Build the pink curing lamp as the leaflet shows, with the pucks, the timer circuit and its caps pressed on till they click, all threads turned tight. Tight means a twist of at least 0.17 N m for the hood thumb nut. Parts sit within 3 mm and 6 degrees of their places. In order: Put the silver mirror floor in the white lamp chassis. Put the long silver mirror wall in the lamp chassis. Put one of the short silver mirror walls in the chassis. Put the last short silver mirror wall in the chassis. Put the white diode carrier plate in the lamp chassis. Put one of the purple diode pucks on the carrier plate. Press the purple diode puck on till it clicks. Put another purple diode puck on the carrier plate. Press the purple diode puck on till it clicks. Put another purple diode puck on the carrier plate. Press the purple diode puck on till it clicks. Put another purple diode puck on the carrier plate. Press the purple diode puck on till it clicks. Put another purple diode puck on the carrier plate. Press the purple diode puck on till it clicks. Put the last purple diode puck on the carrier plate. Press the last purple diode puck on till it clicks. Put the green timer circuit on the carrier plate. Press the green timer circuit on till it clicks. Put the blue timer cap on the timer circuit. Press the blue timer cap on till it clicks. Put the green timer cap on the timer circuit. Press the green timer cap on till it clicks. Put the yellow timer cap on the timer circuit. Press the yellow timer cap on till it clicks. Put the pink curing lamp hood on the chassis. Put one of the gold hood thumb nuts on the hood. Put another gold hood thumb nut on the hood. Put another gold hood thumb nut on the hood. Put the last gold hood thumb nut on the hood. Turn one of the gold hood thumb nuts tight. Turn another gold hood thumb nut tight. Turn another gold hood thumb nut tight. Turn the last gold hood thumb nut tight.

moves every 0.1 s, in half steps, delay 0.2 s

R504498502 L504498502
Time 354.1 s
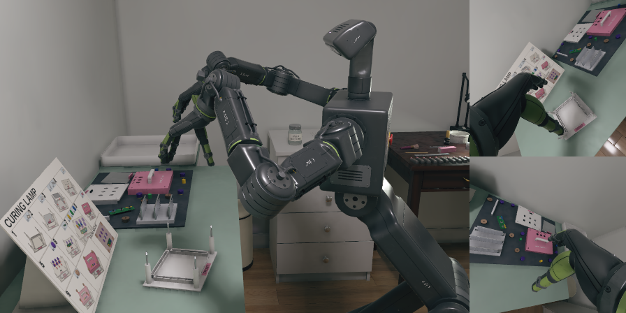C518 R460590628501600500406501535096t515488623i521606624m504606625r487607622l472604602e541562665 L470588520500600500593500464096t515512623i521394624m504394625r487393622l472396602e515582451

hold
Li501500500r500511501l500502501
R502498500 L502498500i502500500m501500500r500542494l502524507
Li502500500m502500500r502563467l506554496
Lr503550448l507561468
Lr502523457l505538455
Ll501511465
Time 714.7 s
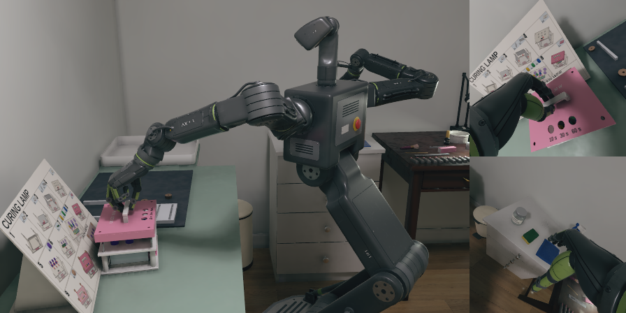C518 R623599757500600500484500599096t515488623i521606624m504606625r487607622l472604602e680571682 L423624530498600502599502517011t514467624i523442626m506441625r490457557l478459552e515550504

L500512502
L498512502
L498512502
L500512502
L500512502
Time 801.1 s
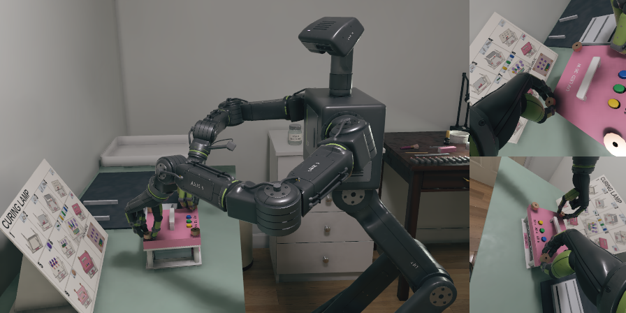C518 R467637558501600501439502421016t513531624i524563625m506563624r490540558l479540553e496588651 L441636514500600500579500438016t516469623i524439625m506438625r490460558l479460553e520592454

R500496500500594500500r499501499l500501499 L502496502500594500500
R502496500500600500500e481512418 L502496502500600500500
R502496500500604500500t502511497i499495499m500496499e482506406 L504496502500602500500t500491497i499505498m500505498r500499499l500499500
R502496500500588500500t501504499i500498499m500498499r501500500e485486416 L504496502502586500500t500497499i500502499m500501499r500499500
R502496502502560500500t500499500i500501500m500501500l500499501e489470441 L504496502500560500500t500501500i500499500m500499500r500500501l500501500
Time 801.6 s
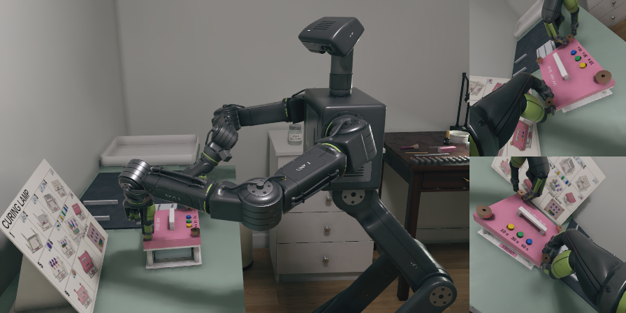C518 R467637558501600500400501497016t513531624i524563625m506562624r490542557l478541551e491592633 L441636514501600500502500400016t515470623i524439625m506438625r490459557l479459551e507592469

R502496502502512500500t501497500i500504500m500503500 L504494502498512502500t500502500i500496500m500496500r500501500l500501500
R502496502502464498500t501496500i500506500m500505500 L504496502498464502500t500504500i500494500m500494500
R502498502502426498500t501497500i500503500e506486569 L502498500498424500500t499505500i500493500m500494500r500500503l501501503
R502498502500402500500t501497500i500502500m500503500r499499502l501500501 L500498500498402500500i500494501m500496501r500501504
R502498504500398502500t501497500i500501500m500502500r500497503l501499504e518486588 L502498502500398502500t500502501m500498501l501501506e559502427
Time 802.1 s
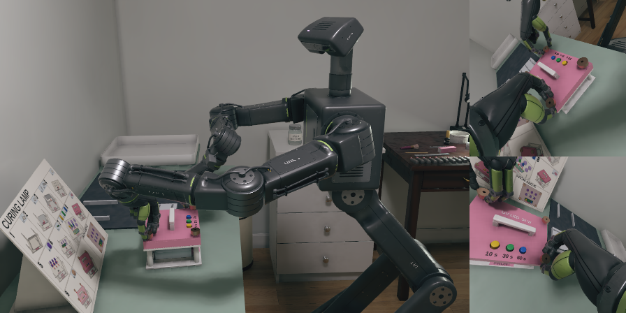C518 R467636557501600501401501511025t513527624i524567625m506567624r491542557l478541552e490586634 L441635514500600501488501401025t515474624i524435624m506433624r490459557l478460551e508593468

R502498504500404502500i500502501m500502501r499499506l500499503 L502498504500404502500r500500506
R502498502500412500500e517484558 L502498502500412502500m500499500
R502498502500416500500t501499501r500500503l500500502e513478539 L502498500502416500500l500500502
R502500504500420500500r500500502 L502498502502420500500r500500502e513516493
R500498502500424500500t501500500r500500502 L500498502500424502500l500500501e503544510
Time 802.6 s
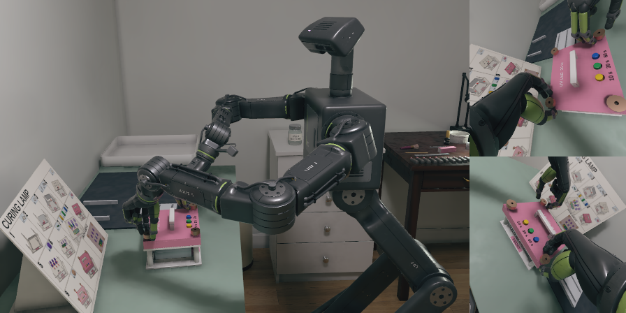C518 R467636557500600501429501429031t514524624i524570625m506570625r490540563l478540556e495582651 L441635514500600499570499428032t515477625i524430625m506430625r490460565l479461558e520591453

R500498502498426498500r500500502l500500502 L500500502500424502500e494550522
R500498502498426500500i500501500 L500496500500424500500
R502500502500420500500e495556469 L502498500498420500500
R504498502502414500500l501500501e493576447 L502498502498412500500
R504500502500406500500t500504500i500494500m500495500 L502498502500406500500t500494500i500505500m500505500
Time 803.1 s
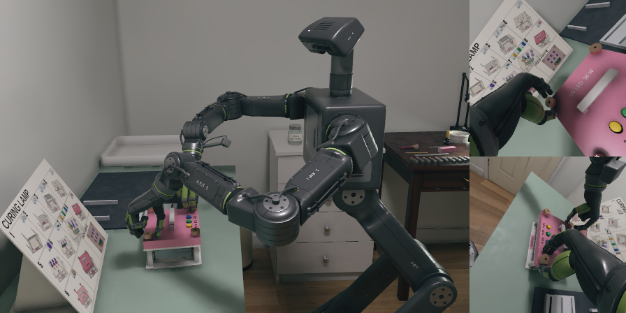C518 R467637558501600501494501400032t515523624i524570626m506570625r490540565l478539559e495586649 L441635514500600500600500493033t515477625i524430625m506429625r490460566l479461559e518600458

R504502502500396502500i500494500 L502498500500398500500
R504498500500402502500t500504500i500494500m500495500 L502498500498402500500t500494500i500505500m500505500
R504496500500422500500t500504500i500496500m500496500 L504498502498422500500t500495500i500504500m500505500
R502498500500448500500 L504496502498448500500t500496499i499502500m500501500
R502498500500476502500t500503499i500498499m500499499 L502496502498476500500t501490497i499504499m500503499r500500497l500499498
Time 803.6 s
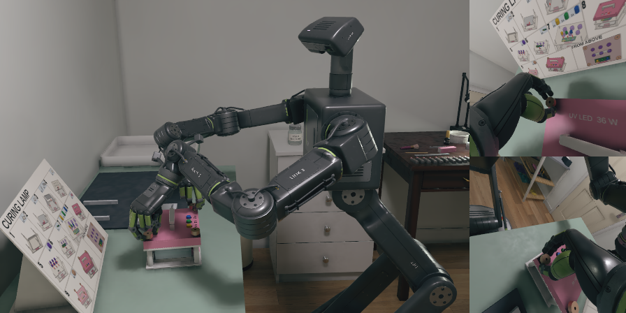C518 R467636558501600500574499432022t515527624i524564626m506565625r490540566l479539559e491592628 L441636514499600501569500573022t515472625i524435625m506435625r490460566l479461559e507604475

R502498500502494502500t500508497i499496498m500497498r500501498l500500498 Lt502485495i499506498m500505497l501500497
Rt501515495i499494497m500494497r500500497 L502498500t503484495i499507497r500500497l501500497
Rt501515495i499494498r500500497l501500497 Lt503483495i499509497m500507497r500500497l501499498
R504496500500510502500t501515496m500494498r500500497 L502496500500510498500l500500498
R504496500500532502500r500500497l501500498 L502496500500532498500i499508498r500500497l500500498
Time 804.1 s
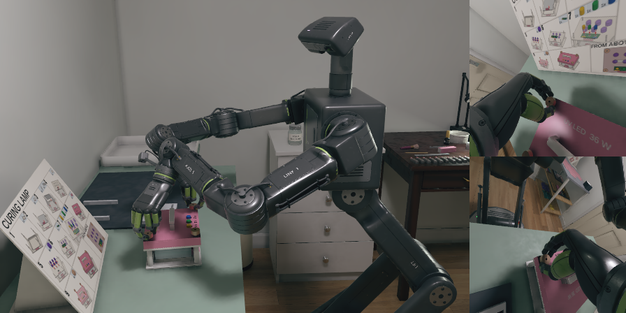C518 R467637558501600501584499445016t516529623i523560624m506562624r490540563l479540557e490591625 L441636514499600500556500583017t514469624i524437625m506437624r491460563l479461556e505604478

R502496502500560500500m500493498r500500497l500500498 L500496500502558500500r500500497l500500498
R500498502500588500500i499494498m500492497r500500497l500500498e515508584 L500496500502586500500l500499498e540486429
R500496502500602500500l500500498 L502496502500600500500r499499497l500499498
R500496504498600500500r500501498l500501498 L502496502500600500500
R500496504498594500500 L502496502502594500500
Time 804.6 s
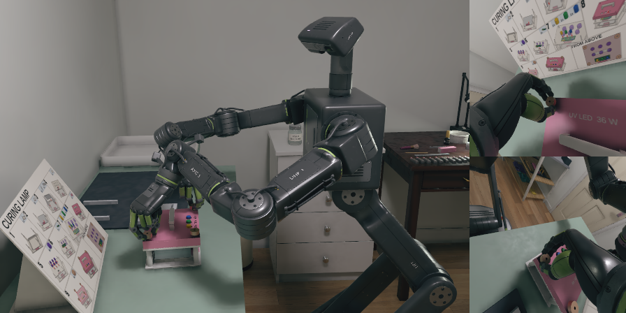C518 R468637557501600502545501411016t516530623i523560624m506563625r491540559l479540554e493593642 L441636514500600500590500544017t515469624i524437625m506438624r491460559l479460553e514602464

R500496504498588502500 L504496504502590500500t501484495i498509497m500505498r500499499l500499499
R500496502500586502500r499501499l500501499e512506525 L504496504502586502500t500487496i499508498m500504499e521476470
R500496502498586500500e508524505 L502496504502586502500t500488497r500499499l500499499
R500496502498588500500 L502496502500588500500t501486496r500498499
R502496502500590500500r500501499l500501499 L504496504500588500500t501484495i498509497m500506498
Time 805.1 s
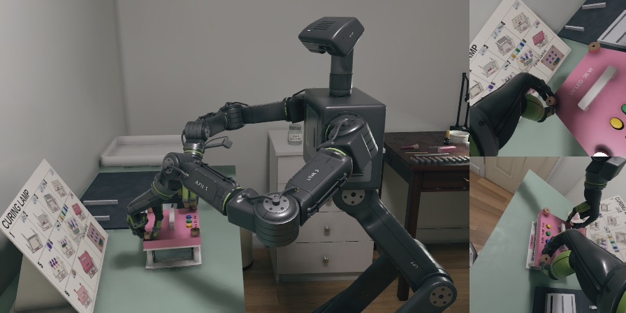C518 R467637557501600501462501408016t516530624i523560624m507562625r490541557l479541552e497594652 L441635514500600501592500461017t515469624i524437625m506437625r490458557l478458551e521597454

R502496502500592500500 L504498504500592500500t501486495i498508497m500505498
R502496502498594500500 L504496504500596500500t501488496m500504498
R502496502498600498500 L506496503500600500500i499507498
R502496502500606498500i499494499r500501499e478494406 L506496503500606500500t501487496i499508498
R504496500502596498500t500507499i500497500m500496499r500501500e477468414 L506496505500596500500t500493498i500504499m500502499
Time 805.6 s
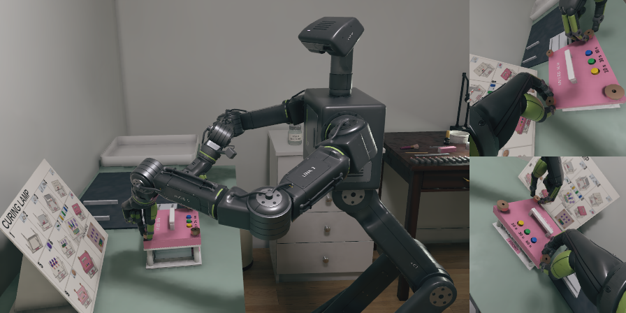C518 R467637558501600500405501470016t516530624i523560624m507562625r490542556l478542551e494599639 L441636514501600500529500404017t515469624i523437625m506438624r490457556l478458551e512597464

R504496500502574500500t501500500i500500499m500500501r500499500e482456432 L506496505500574500500t500501500i500499500m500500501
R504496500502530500500t501498500i500503500m500502500r500499500e486450471 L506496503500530500500t500502500i500497500m500497500
R504496502502482500500t501496500i500505500m500504500e493454515 L504496500498482502500t500503500i500495500m500495500
R504498502500440498500t500495500i500508501m500506499r500499502l500498502 L502498500498438502500t500505500i500494500m500493500r500501502l500501501
R502498502500408498500r500499506l500499502 L500498500498408500500t501505500r500502506l501502505
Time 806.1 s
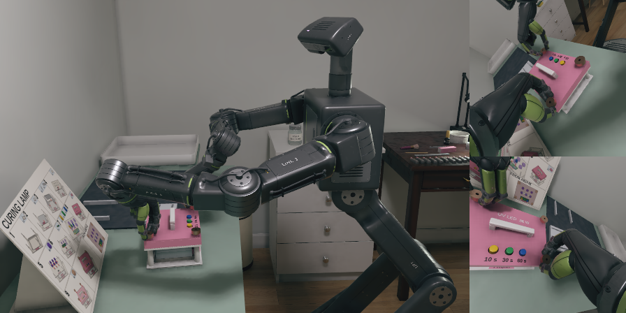C518 R467636558500600500404500527020t516528624i523562624m507565626r490542556l478542551e490588628 L441635514501600501471502404022t514472624i524435625m506436625r490457556l478458551e504593474

R500498502500398500500i500505500r500499505l501498505 L502500500500398500500t500503500r500501504l500501504e563516423
R502498504500402502500i500502500l500499503 L502498502500402502500t500501500r500503504l501502504
R502498504500408502500r500500502l501497504 L502498502500408502500r500502504l501502503
R502498502500412500500r500500502l501499503 L502498502502412500500l501501503
R500500502500416500500r500500502 L502498502502416500500e519524492
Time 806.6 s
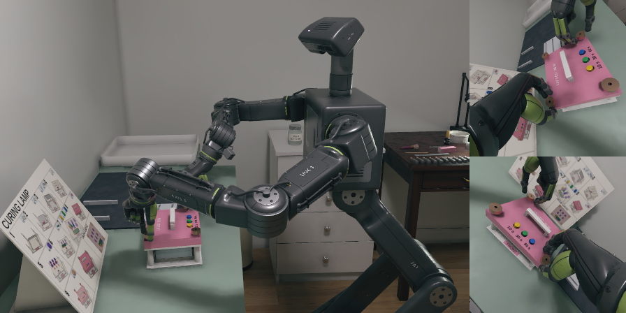C518 R467637558501600501415501447031t515524624i524570625m507570625r490540561l478540555e494585648 L441635514500600500552500415032t515477624i524430625m506430625r490460562l478461556e519597456

R498500502498418500500i500501500r500500502 L500500502500420500500r500500502l500500501e509550513
R498498504498422500500r500500502l500500501 L500498502500420500500m500499500l500500501e498548524
R500496504498422500500r500500502l500500501 L500496502500420500500r500499501l500500501
R502498502500418502500l500500501e493536469 L502498500498418500500r500499501
R502498500500414502500e490556449 L502498500498414500500
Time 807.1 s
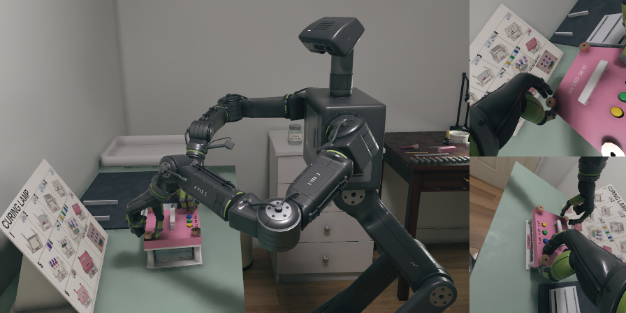C518 R467637558501600501477501403032t515523624i524571625m507570625r490540565l479539559e495585651 L441635514500600501597500476032t515477624i524430625m506430625r490461565l479461559e520605459

R504500500500410500500t500504500i500496500m500496500 L502498500500408500500t500495500i500504500m500504500e457504551
R504502502500400500500 L502498500500400500500
R504498502500400500500t500504500i500496500m500496500 L502498500498400500500t500495500i500504500m500504500
R504498500500418500500t500503500i500496500m500496500 L502498502498418498500t500501500i500504500m500504500
R504498500500450502500t499499500i500496500m500496500 L502496502498450498500i500504500m500504500e472492544
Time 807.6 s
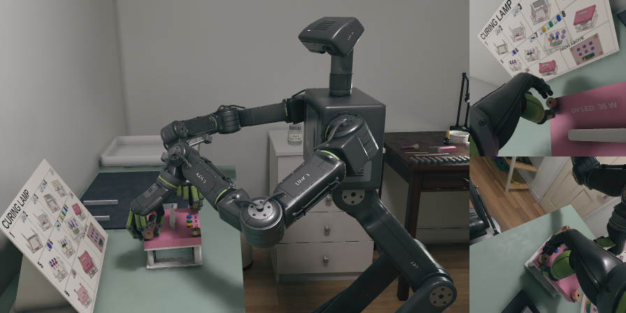C518 R467637558501600501559500420025t515527624i524567625m507567625r490540566l479539559e491592633 L441635514499600502581500558026t514474624i524433625m506433625r490460566l479461559e510608473

R502498500502498502500t499500500i500501500m500501500 L504498502498498500500t501497499i499500500m500499500
R502498500502544502500t500506499i500500499m499500500 L504498500498544500500t501491498i500502499m500501499r500500499l500500499
R502498502500582502500t501513497i499496499m499496498r500500497l500501498 L504498500498582498500t501485496i499504498m500504498r500500497l501500498
R502498502500600500500t502519495i499492498m499492497l501500497e518502592 L502496500500600498500t501482495i499507498m500507497l501500497
R502496500498600500500r500500497l501500497 L502496498500600500500r500500497e546482428
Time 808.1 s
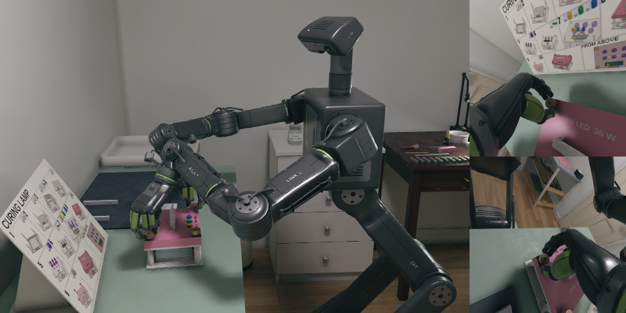C518 R467637557501600501565500424023t514527624i524565625m506564625r490540566l479539559e492593636 L441636514500600501577500564020t516472624i523437625m506436624r490460566l479461559e511607471

R502496500498594500500i499493498m500494498r500500497l501500498 L500496498502596500500t500485496r500500497l501500497
R500496500498588500500m500494498l500500498 L500496498502590500500
R500496500498584500500r500500497l500500498e510494529 L500496498502586502500r500500497l500499498e523478468
R500496500498584500500r500500497l500500498 L500496498502584500500r500500497l500500498
R502496500500584500500 L500496500500584500500
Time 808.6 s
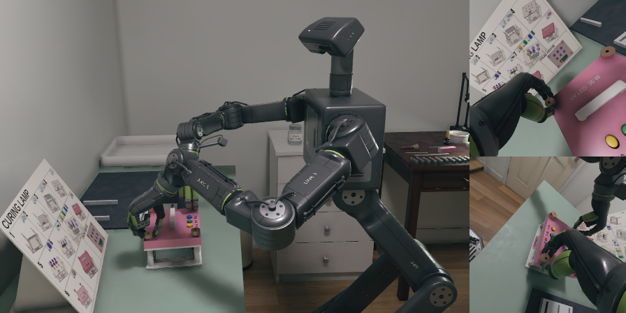C518 R467637558501600501481501402016t515531624i524563625m506562624r491540561l479539555e496590652 L441636514500600500598500480016t517469624i523438625m507437624r491460561l480461555e521602456

R500496500500584500500r499501498l500501498 L500496500502584502500t499487496r499499498l500499498
R500496500498588500500 L500496500502588500500
R500496500498594500500 L500496500500592500500
R500496500500598500500i499493498r500501499l500501499 L500496502502598500500r500499499l500499499
R500496500500604498500 L502496502502604500500
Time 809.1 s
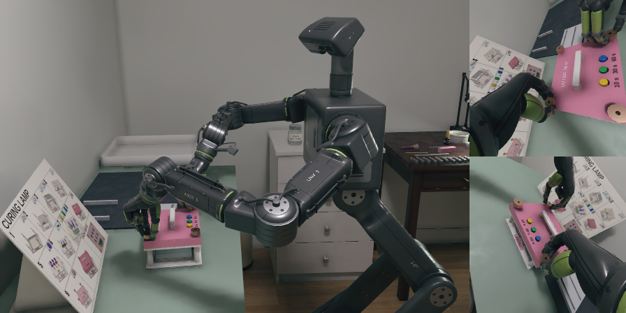C518 R467637558501600500416501446016t514531624i524563625m506561624r490541558l479540552e494592646 L441636514501600500553500415017t517469624i523438625m507437624r490459558l479460552e516600460

R500498500500602498500t502510498i499495499m500497499e484506406 L502496504502602500500t499491498i500504499m500504499e431462580
R500498500502584500500t501502500i500499500m500499500l500499500e487486423 L502496504502584500500t500498500i500501500m500501500
R502496502502552500500t501499500i500502500m500501500r500499501l500499501e488464451 L502494504500552500500t500501500i500498500m500498500r500501501l500501501
R502496502502502500500t502498500i500505500m500504500e492458497 L504496504500502500500t500503500i500496500m500496500
R502496502502456500500t502496500i500507500m500506500r500499501e499472538 L504496504498456500500t499504500i500495500m500495500
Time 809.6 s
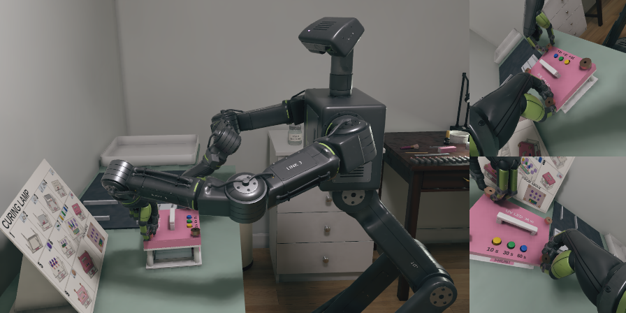C518 R467637557500600500404500528018t513529624i524562625m505562625r490541557l478540552e490591627 L441636514500600501472501404018t517470624i523437625m507436624r490459557l478459551e502593477

R502498502502420500500t502495500m500507501r500499503l501500502 L502496502498420500500m500498500
R502498502500400500500r500500506l501499505 L502498502500400500500t499503500m500499500r500500502l501500502
R502498504500398500500m501503500r500500505e519484584 L502498502500398502500i500498500m500499501r500500504
R502498504500402500500m501501500l500500504 L502496502500402502500t499502500m500498501r500501504l501501505
R502498502500408500500r500500502l500500502 L502496502502410502500i500498500l500501504
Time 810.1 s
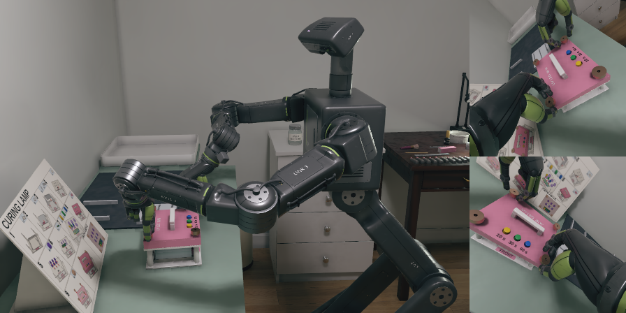C518 R467637557501600501405501469031t515523624i524569625m506570625r490540562l479539556e493585644 L441636514501600500530500405028t516475624i523432625m507432624r490460559l479460553e515598460

R502498502500414500500r500500502l500500502 L502500502502416500500r500500502l500501504e523516484
R500498504500420500500r500500502 L502498504502418500500t499501500m500499500r500500502l500500502e511540507
R500498502498422500500i500501500 L502498504500420500500r500500502l500500502e500550522
R500498502498424500500 L500498500500422500500r500500502
R502498502500422500500 L500498500500422500500
